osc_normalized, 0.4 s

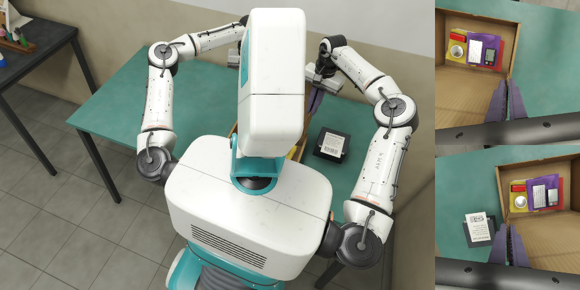R 567 -62 255, 0 -1 -100, 28 96 -1, 6. L 561 199 255, 0 0 -100, -32 95 0, 7. Base. Camera -290 -77 1018, 58 26 -77, 42 -91 1

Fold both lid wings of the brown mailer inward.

[0.012, 0.058, 0.000, 0.016, -0.002, -0.337, 0.88, 0.020, -0.054, 0.000, 0.000, -0.008, 0.329, 0.88, 0.000, 0.000, 0.000]
